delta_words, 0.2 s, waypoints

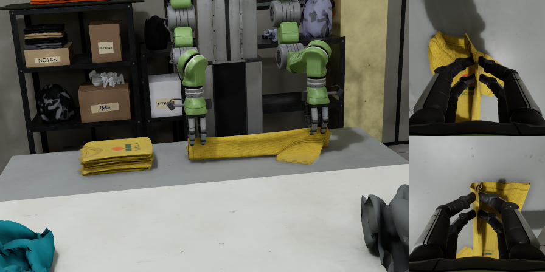R -51 552 1764, 0 100 0, -14 0 99, 0, tips 18 -7 147, 18 9 147, -18 8 147, -18 -8 147. L 349 550 1816, 0 100 0, 13 0 -99, 0, tips 19 7 147, 18 -9 147, -18 -6 147, -18 11 147. Base. Camera 628, -1 29 96, 100 5 0

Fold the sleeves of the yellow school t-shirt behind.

R left 2 up 15 away 14 tipaway 0t500535475i500454463m500454461r500548459 L left 2 up 15 away 14 tipaway 0t500466476i500546463m500545462r500453464 B500500500
